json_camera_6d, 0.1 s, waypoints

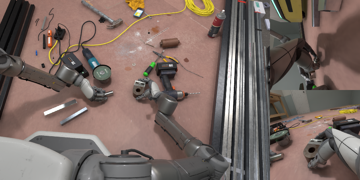R 24 -2 1074, -71 15 68, 21 -89 41, 94, tips 10 -2 134, 25 110 135, 6 107 136, -11 105 131. L -173 28 1063, 72 9 69, -36 -80 48, 14, tips 15 -29 134, 17 -72 135, 7 -47 81, -11 -44 71. Camera 941, 3 -52 -85
{"right": {"position": [0.024, -0.002, 1.074], "rotation": [-0.669, -0.437, -0.602, 0.209, -0.887, 0.412], "gripper": 0.094, "thumb": [0.010, -0.002, 0.134], "index": [0.025, 0.110, 0.135], "middle": [0.006, 0.107, 0.136], "ring": [-0.011, 0.105, 0.131]}, "left": {"position": [-0.173, 0.028, 1.063], "rotation": [-0.596, 0.593, 0.541, -0.361, -0.800, 0.480], "gripper": 0.014, "thumb": [0.015, -0.029, 0.134], "index": [0.017, -0.072, 0.135], "middle": [0.007, -0.047, 0.081], "ring": [-0.011, -0.044, 0.071]}}

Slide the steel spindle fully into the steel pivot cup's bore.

{"right": {"position": [0.023, -0.002, 1.074], "rotation": [-0.661, -0.437, -0.610, 0.210, -0.888, 0.408], "gripper": 0.079, "thumb": [0.010, 0.008, 0.135], "index": [0.025, 0.102, 0.137], "middle": [0.006, 0.101, 0.136], "ring": [-0.011, 0.103, 0.131]}, "left": {"position": [-0.174, 0.028, 1.063], "rotation": [-0.596, 0.593, 0.541, -0.361, -0.800, 0.479], "gripper": 0.011, "thumb": [0.016, -0.031, 0.134], "index": [0.016, -0.069, 0.135], "middle": [0.007, -0.047, 0.081], "ring": [-0.011, -0.044, 0.071]}}
